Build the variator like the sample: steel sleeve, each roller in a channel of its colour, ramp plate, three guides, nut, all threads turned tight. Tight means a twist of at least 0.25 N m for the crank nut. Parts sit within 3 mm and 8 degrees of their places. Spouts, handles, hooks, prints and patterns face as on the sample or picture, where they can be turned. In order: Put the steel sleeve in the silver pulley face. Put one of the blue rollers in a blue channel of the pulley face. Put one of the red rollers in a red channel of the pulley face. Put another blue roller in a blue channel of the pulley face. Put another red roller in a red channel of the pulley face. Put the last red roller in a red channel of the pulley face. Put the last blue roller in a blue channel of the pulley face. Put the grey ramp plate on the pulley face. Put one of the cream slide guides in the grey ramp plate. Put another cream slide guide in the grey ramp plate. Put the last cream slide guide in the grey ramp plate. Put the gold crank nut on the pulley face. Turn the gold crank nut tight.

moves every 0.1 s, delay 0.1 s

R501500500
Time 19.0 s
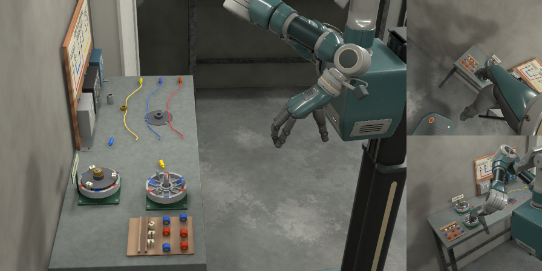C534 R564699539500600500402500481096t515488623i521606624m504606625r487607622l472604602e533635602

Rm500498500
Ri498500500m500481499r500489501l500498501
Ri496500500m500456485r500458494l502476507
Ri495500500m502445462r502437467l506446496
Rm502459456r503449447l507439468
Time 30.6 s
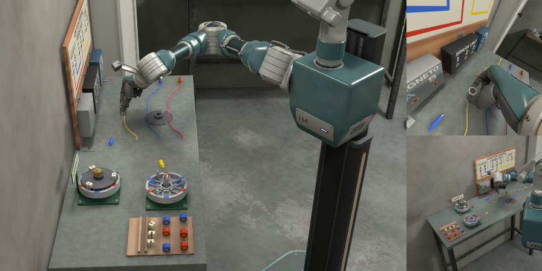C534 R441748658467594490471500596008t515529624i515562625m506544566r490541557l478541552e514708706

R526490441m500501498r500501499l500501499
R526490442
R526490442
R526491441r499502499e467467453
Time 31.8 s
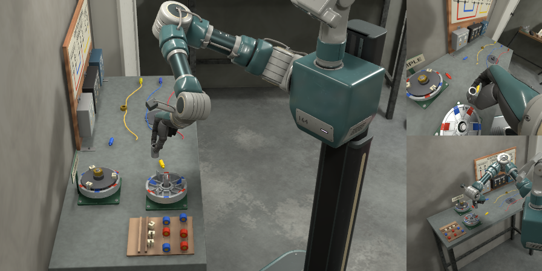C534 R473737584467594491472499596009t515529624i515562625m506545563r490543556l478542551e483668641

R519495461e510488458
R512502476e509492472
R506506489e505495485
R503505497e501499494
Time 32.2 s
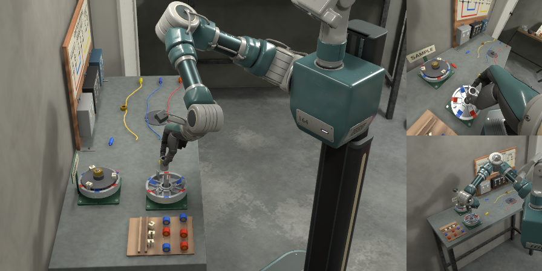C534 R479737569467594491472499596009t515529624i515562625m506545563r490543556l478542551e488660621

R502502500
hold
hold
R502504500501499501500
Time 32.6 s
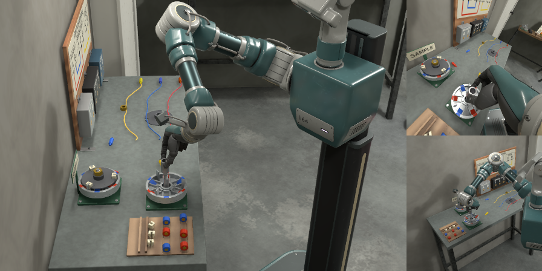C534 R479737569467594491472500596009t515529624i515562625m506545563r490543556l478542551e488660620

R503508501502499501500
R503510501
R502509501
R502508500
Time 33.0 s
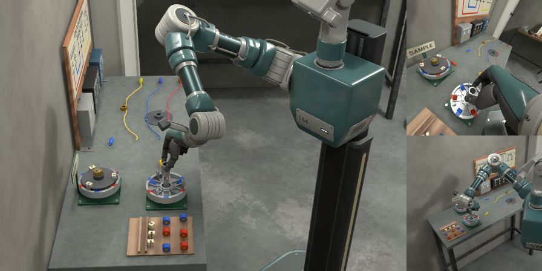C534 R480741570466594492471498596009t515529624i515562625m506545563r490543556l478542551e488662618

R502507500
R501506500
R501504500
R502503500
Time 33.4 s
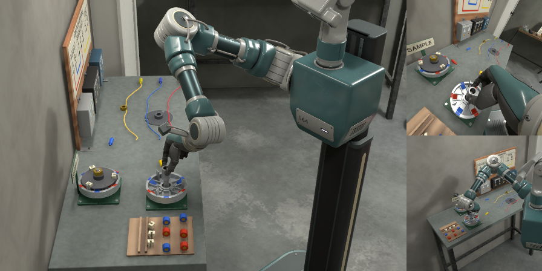C534 R480744570466594492471498596009t515529624i515562625m506545563r490543556l478542551e487664617

R502503500
hold
hold
hold
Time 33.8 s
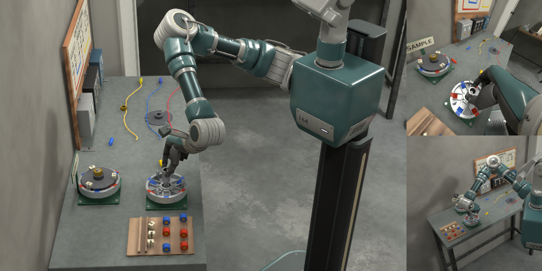C534 R480745570466594492471498596009t515529624i515562625m506545563r490543556l478542551e487664617

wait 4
R502504501
R502509501
R501512500
R501511499
R502512500
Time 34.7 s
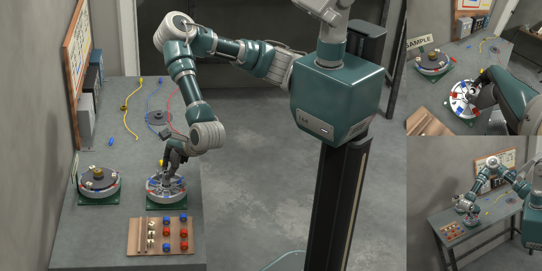C534 R480749570466594492471498596009t515529624i515562625m506545563r490543556l478542551e486666616

R502513500
R502512500
R502510500
hold
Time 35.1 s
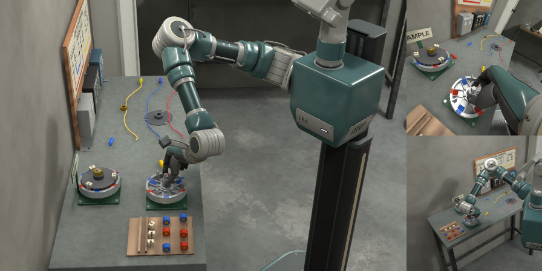C534 R480754570466594492471498596009t515529624i515562625m506545563r490543556l478542551e486669615

R501501500
hold
hold
Rt501513497i502487496
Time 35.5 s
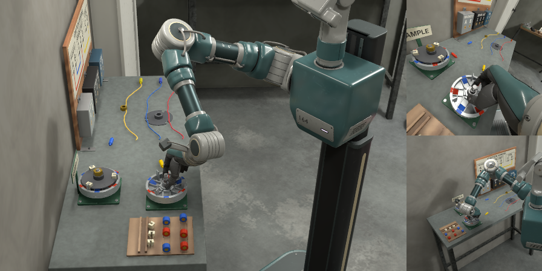C534 R480755570466594492471498596009t515529624i515562625m506545563r490543556l478542551e485670614

Rt500504499i501496499
Rt500499500i500501500
Rt500499500i500501500
Rt500498500i499501500
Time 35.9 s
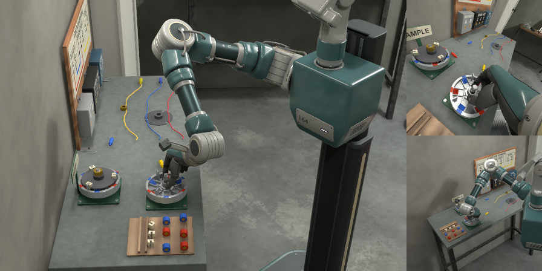C534 R480756570466594492471498596011t515528624i515563626m506545563r490543556l478542551e485670614

Rt500498500i499502500
Rt500495500i500507500m500500502r500499501l500499501
Rm500501504r500499502l500500503
Rt500498500i500504500m500500505r500498506l501498505
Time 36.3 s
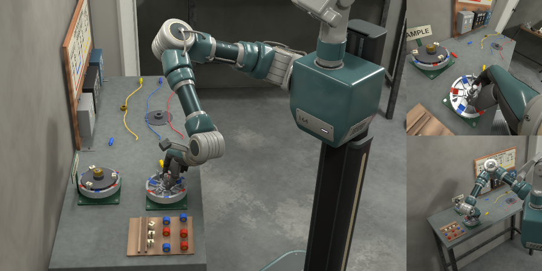C534 R480755570466594492471498596017t515524624i515568626m506545564r490542556l478541551e485670614

Rm500499508r500499504l501499503
R502498500m500497505r500499507l501498505
R502493500m500499504r500499505
R501485499m500500502r500499503
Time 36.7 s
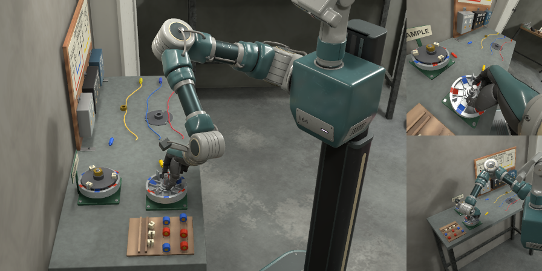C534 R480755570466594492471498596018t515523624i515571626m506543572r490541563l479539557e485670614

R501473498500501498500r500500502l500500502e505485507
R501464496501503496500t500502500i500496499m500500502
R502460488502505493500t500505500i500494499
R502465477502507490500i500495500
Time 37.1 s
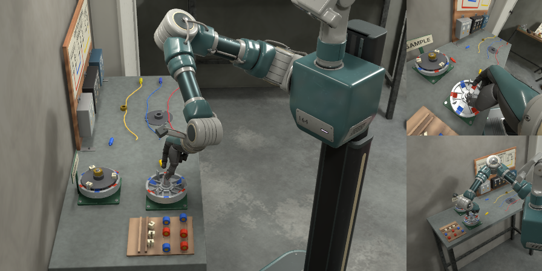C534 R480743569470595494474498596016t515524624i515569625m507543574r490540566l478539560e487664617

R503487464502508488500t500501500i500499500
R503511455502508488500t501506499i501494499m500501499r500500499l501500499
R503527453502509488500t500501500i500498500m500501500r500500499l501500500
R504531458500509488500t501507498i501493498m500500499l501500499
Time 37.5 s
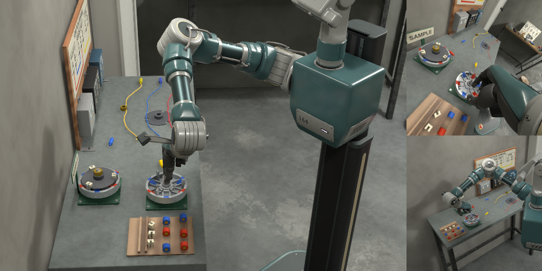C534 R481740553487599499485499599009t515530624i516563625m507543574r490540566l479539559e490666606

R503531470499507491500t499499501i499502501m500500501r500500501l500500501
R502529482499504494500l500500501
R502522491500502497500i499504501l500500501
R502514496
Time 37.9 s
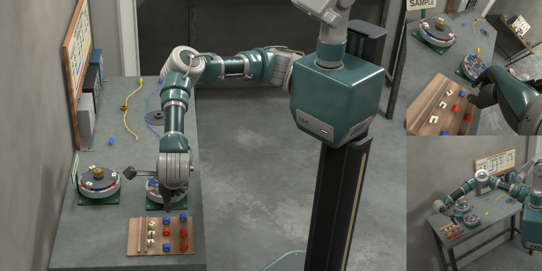C534 R482753541500600500494500600009t515530625i515564626m507544574r490540566l479539560e492679592

R501507499l500500499
R501502500499500500500
hold
hold
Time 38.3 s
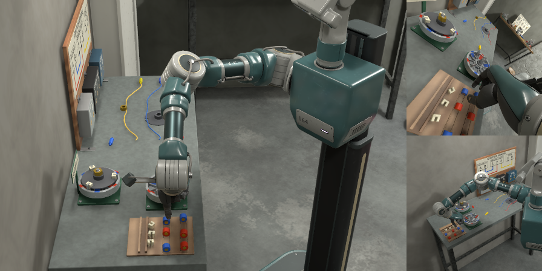C534 R482756540500600500495500600010t515529625i515565625m507544575r490540567l478539559e493682591

R501504501
R500510501500499500500
R499514501
R500515500t500504499i500497500
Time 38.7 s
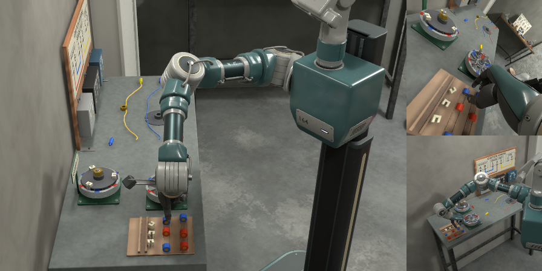C534 R482759541501600500494500600010t515529625i515565625m507544575r490540567l478539559e492683591

R501510500t500507499i500495500
R502505500t500506500
Ri500495500
Rt501501499i501496499m500500499r500500499
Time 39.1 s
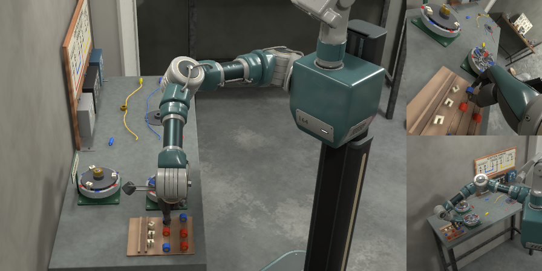C534 R482763541501600500494500600004t514534625i515561626m507544575r490540567l478539559e492686590

Rt501507497i501491497m500500497r500500497l501500498
Rt502513495i502487495
Rm500500497r500500497l501501497
Rt501514496i502487496m500500497r500500497
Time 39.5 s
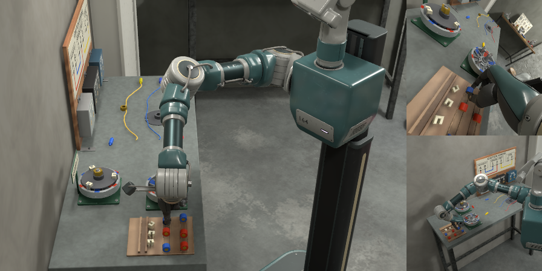C534 R482763541501600500494500600002t515534624i516559625m507544572r490540564l479539558e492686590

R501496500m500500497r500500497l501500498
R501491500m500500497r500500497l500500498
R500482506501501501500t502513496i502487495m500500497r500500497l500500498e500488504
R498474515502504501500e497483511
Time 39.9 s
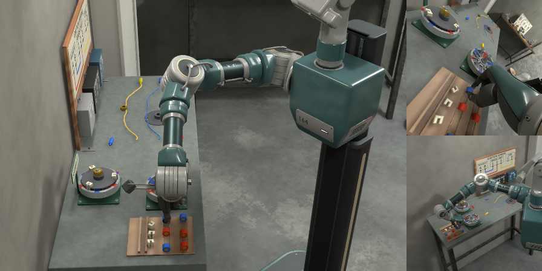C534 R481760541500600500494500600002t515535624i516559626m507544568r490540561l479540555e492685590

R495468525503510500500m500500497r500501497l500501498e493482519
R492466534505515500500
R490466539507518500500m500500497r500501498l500501498
R490469540507519499500e493483527
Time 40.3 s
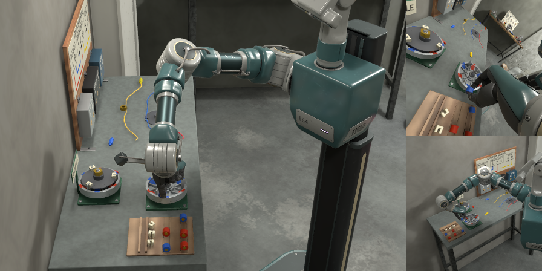C534 R478747553500600506511494599002t515535624i516559625m507544565r490541558l478541552e489677598

R491481539507518499500e495486524
R492500536507517499500m500501498r500501499l500501499e493498521
R494517527506514498500e492510513
R497526515504511499500
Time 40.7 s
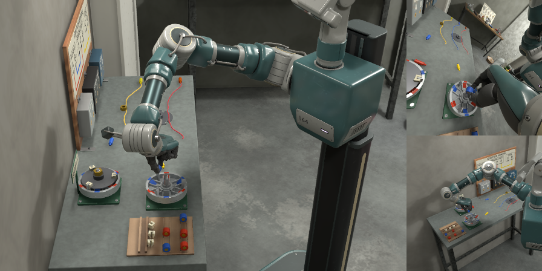C534 R474742570505599514536485592002t515535624i516559625m507545563r490542557l478542551e486672610

R500525506502507500500
R502517501501503500500
R502509500
hold
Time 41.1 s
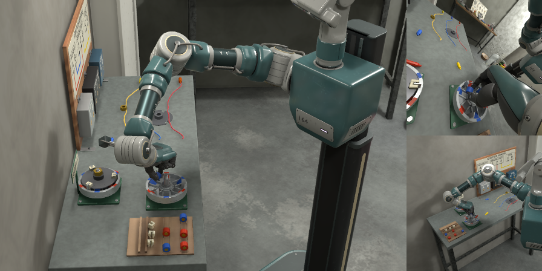C534 R474751572507598517544482588003t515535624i516559625m507545562r490542556l478542551e484678611

hold
hold
R500503500499501499500
R498506500499502499500
R499506501
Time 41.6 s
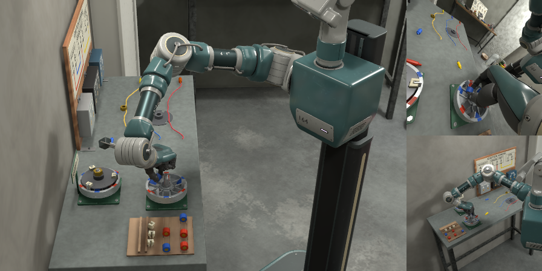C534 R473753572508598516544482588003t515535624i516559625m507545562r490542556l478542551e484679610

R501504500
R501503498
R500502497499500501500
R501502499495500502500
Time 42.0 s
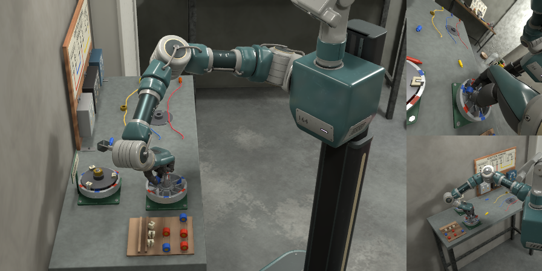C534 R473755572508598516545482587003t515535624i516559625m507545562r490542556l478542551e484680610

R503502503492500504500
R503502504490500505500
R503501504490500505500
R503500503494500503500
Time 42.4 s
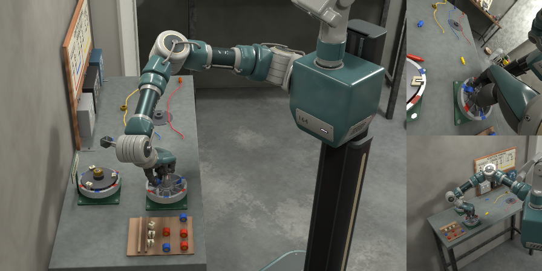C534 R473756572504600506546493589002t515535624i516560625m507545562r490542556l478542551e482678616

R502499501498500501500
hold
hold
hold
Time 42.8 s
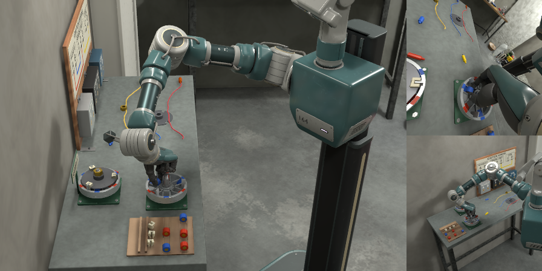C534 R473756573501600500546499589002t515535624i516560625m507545562r490542556l478542551e482677619

hold
R501500501
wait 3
Rt501506498i501493498
Rt500501500i500499500
Rt500499500i500501500
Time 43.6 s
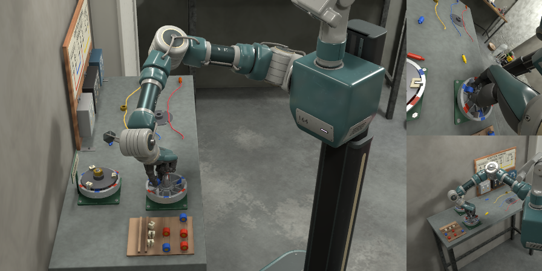C534 R473756573501600501546499589004t515534624i516560625m507545562r490542556l478542551e482677619

Rt500499500i500502500
Rt500498500i500502500
Ri499503500
Rt500498500
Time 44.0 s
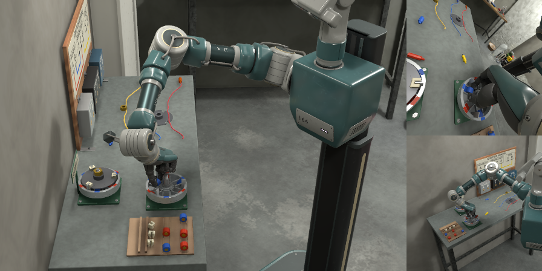C534 R473756573501600501546499589006t515532624i516561625m507545562r490542556l478542551e482677619

Rt500499500i499504500
hold
hold
R501496500i500502500
